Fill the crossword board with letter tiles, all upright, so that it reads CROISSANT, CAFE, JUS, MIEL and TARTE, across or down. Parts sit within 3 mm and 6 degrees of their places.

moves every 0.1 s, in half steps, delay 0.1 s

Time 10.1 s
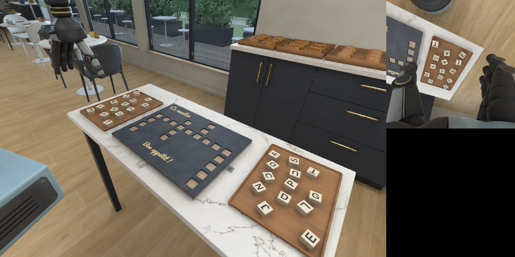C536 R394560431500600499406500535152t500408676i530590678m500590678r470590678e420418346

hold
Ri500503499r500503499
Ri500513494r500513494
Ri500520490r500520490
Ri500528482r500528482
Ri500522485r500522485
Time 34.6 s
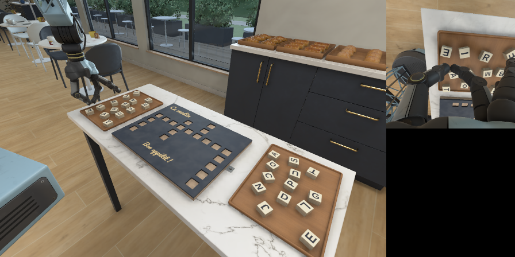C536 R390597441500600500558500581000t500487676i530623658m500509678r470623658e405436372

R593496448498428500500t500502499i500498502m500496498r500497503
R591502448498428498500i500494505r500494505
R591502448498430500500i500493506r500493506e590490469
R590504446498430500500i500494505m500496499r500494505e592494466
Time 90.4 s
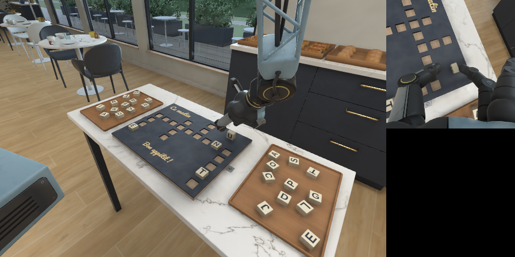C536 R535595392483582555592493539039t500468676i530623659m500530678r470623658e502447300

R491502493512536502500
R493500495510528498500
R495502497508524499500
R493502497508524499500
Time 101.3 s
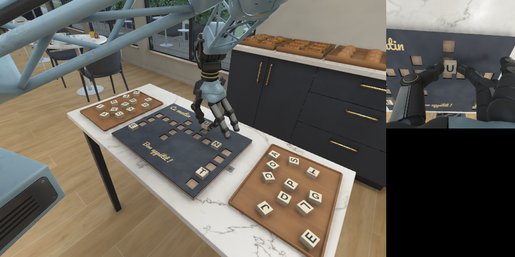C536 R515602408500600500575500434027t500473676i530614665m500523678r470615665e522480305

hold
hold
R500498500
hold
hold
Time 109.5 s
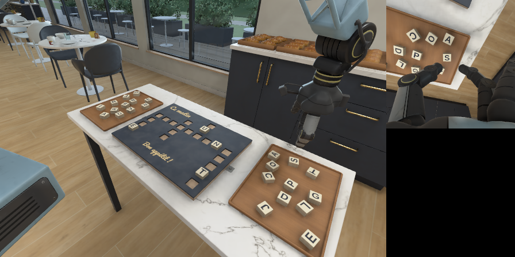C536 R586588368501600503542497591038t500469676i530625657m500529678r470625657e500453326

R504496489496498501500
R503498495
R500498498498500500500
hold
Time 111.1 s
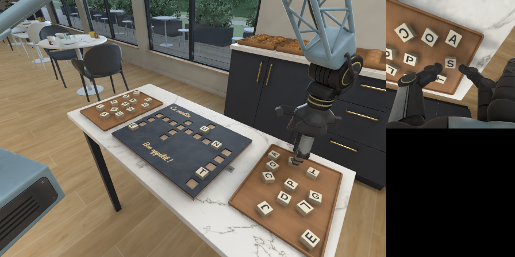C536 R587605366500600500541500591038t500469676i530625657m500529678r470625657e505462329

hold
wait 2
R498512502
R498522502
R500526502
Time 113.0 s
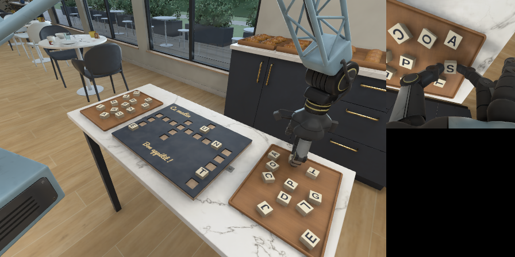C536 R586607366500600500542500591027t500473676i530620661m500523678r470619662e506464329

R445464522500536500500i500498501
R420470532500552500500i500499500r500505496
R400480543500566500500e426448557
R386488548500574500500i500499501e418454565
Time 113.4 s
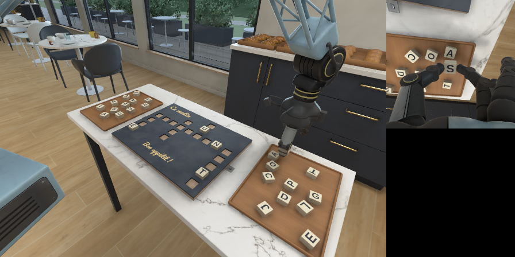C536 R575600371500600500564500577027t500473676i530616664m500523678r470613667e496454334

R381496551500578502500e416460565
R382498548500578502500
R385500550500576500500
R387502550500574500500
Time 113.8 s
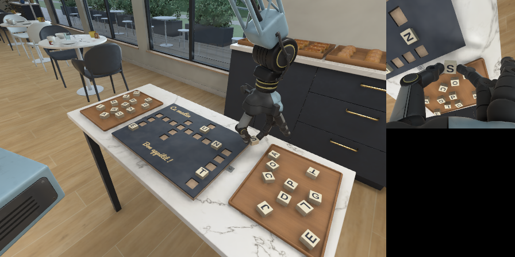C536 R551599381500600500595500531027t500473676i530615665m500523678r470615665e479445348

R388504547500574502500
R390508545500574502500
R392512547500572502500
R400514543500564500500
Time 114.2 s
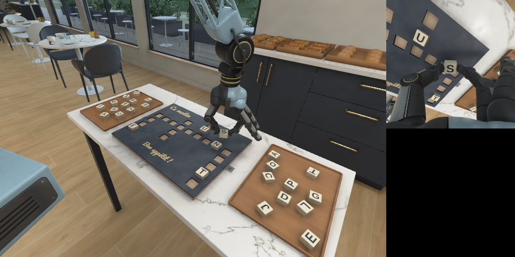C536 R526600391500600500597500475027t500473676i530615665m500523678r470615665e460441359

R417516536500556500500
R439514524500540500500
R462510517500526502500
R479506510500512502500
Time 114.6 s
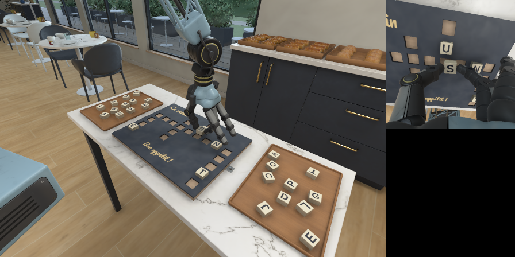C536 R508603398501600500579500438027t500473676i530615665m500523678r470615665e446441368

hold
R498500500500500500500
hold
hold
R500506500
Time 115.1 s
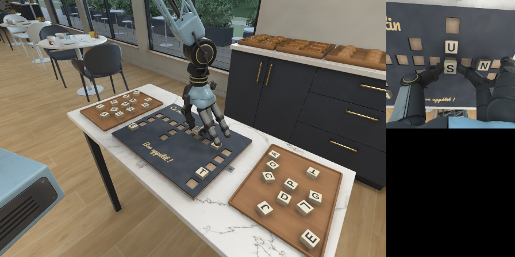C536 R505603399500600500575500434027t500473676i530615665m500523678r470615665e444441369

R500516498m500497499r500504496
R500520498500502500500t500501500m500499500r500502499
R500520500t500499500m500501500r500501500
R500514500
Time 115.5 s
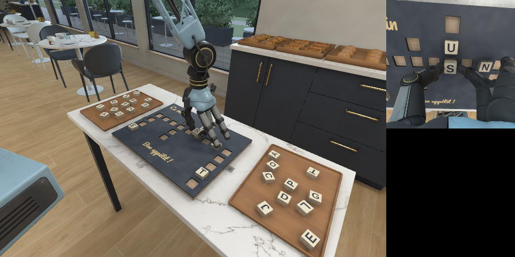C536 R505606399500600500575500433027t500473676i530615665m500523678r470615665e445443370

R500508500t500499500
R502504500t500499500m500501500
Rt500498500m500502500
Rt500496500m500504500
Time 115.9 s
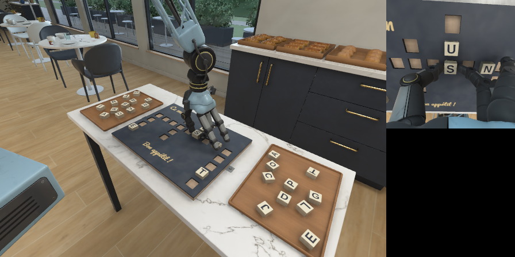C536 R506608399500600500574500433030t500472676i530615665m500525678r470615665e446444371

Rt500497500i500502499m500504500r500502498
Ri500502498
Ri500505496r500506495
R500496500i500506495r500509492
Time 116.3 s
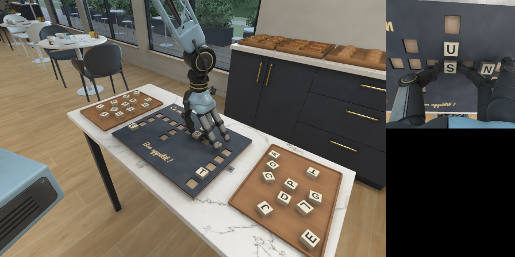C536 R506608399500600500574500433036t500469676i530616664m500529678r470614666e446444371

R500490500i500506495
R502484498500502500500i500504496r500508493
R507478495500504500500i500503497r500509492
R524472488500512500500
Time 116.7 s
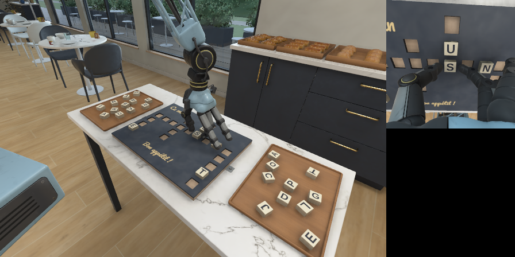C536 R506607399500600500574500433037t500469676i530622659m500529678r470618663e446443370

R545470478500522500500r500505496
R569476464500536500500i500501499r500504496
R589484452500546500500r500503497
R604490446500554500500r500501499
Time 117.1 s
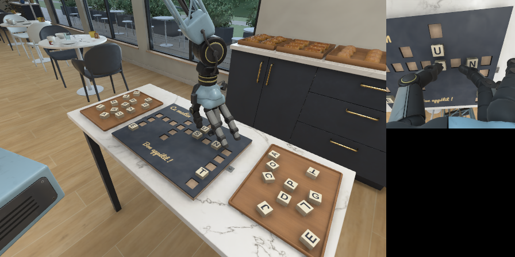C536 R515601395500600500562500422037t500469676i530624657m500529678r470623658e447442368

R614494442500558500500
R616500440500560500500
R618500440500560500500
R618500440500560498500
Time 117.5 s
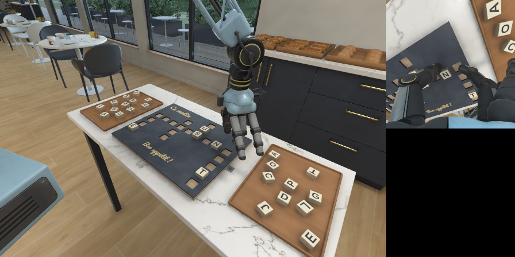C536 R538600383499600500524500403037t500469676i530624657m500529678r470625657e458448369

R616500442502560498500
R616502442502560498500
R618504440500560498500
R614508440500558498500
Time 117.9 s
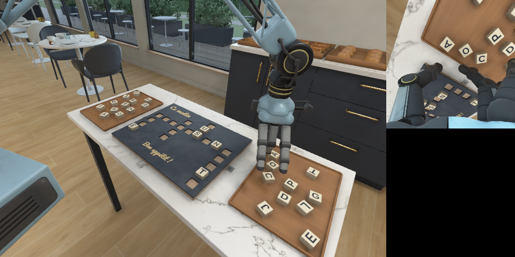C536 R564600370499600500479500402037t500469676i530624657m500529678r470625657e473459368

R610512443500558498500
R599514449502552498500
R582516458502542498500
R560514470502530498500
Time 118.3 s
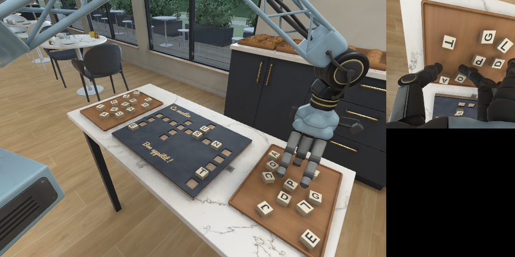C536 R587602358499600500441499420037t500469676i530624657m500529678r470625657e488474365

R537510481500518498500
R519504491500510498500
R506500497
hold
